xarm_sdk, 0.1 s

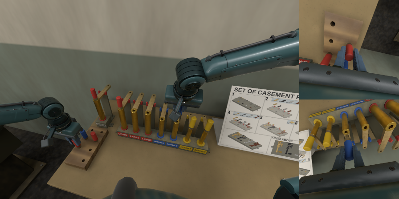R 439 -183 246, 39 -16 -91, 38 92 1, 20. L 466 264 82, 0 -1 -100, 38 92 -1, 20. Base. Camera 114 -14 576, 76 -12 -64, -16 -99 0
right.set_servo_cartesian([438.9, -183.3, 245.7, 179.7, 24.5, 157.3])
right.set_gripper_position(153)
left.set_servo_cartesian([465.5, 263.5, 82.0, -179.6, 0.4, 157.6])
left.set_gripper_position(153)
base.move(0.0, 0.0, 0.0)

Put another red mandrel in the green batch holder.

right.set_servo_cartesian([438.4, -183.5, 246.8, 179.6, 24.6, 157.2])
right.set_gripper_position(0)
left.set_servo_cartesian([465.2, 261.5, 109.0, -179.7, 0.5, 157.6])
left.set_gripper_position(0)
base.move(-0.1, 0.0, 0.0)
